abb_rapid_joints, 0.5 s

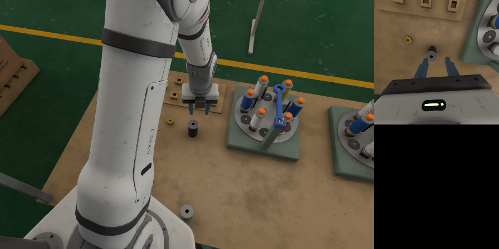R joints -16 34 120 -1 26 -19, 495 122 949, 0 -1 -100, 59 -81 1, 43. Torso joints 611. Base. Camera 118 -116 1605, 40 31 -86, 60 -80 -1
MoveAbsJ [-15.9,34.3,120.0,-1.2,25.7,-19.3], vmax, fine, tool0;
g_MoveTo 43.2;
Set_torso [610.6];
Set_base [0.0,0.0,0.0];

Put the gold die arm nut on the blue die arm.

MoveAbsJ [-29.6,45.3,116.7,0.0,17.8,-12.0], vmax, fine, tool0;
Set_base [0.1,0.0,0.0];
